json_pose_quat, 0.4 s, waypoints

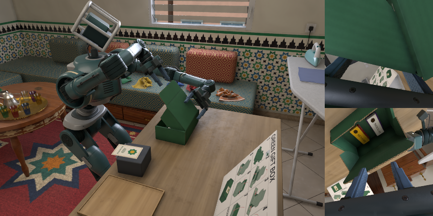R 406 24 265, 65 -3 -76, 27 94 20, 50. L 553 59 111, -20 -94 -27, 60 10 -79, 103. Base. Camera 837 -1051 725, -34 82 -47, 93 37 -2
{"right": {"position": [0.406, 0.024, 0.265], "rotation": [0.344, 0.164, 0.924, 0.046], "gripper": 0.050}, "left": {"position": [0.553, 0.059, 0.111], "rotation": [0.117, 0.315, 0.733, -0.592], "gripper": 0.103}, "base": [0.000, 0.000, 0.000]}

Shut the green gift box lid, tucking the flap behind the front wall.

{"right": {"position": [0.412, 0.050, 0.265], "rotation": [0.345, 0.176, 0.920, 0.056]}, "left": {"position": [0.552, 0.059, 0.111], "rotation": [0.117, 0.316, 0.733, -0.591]}}
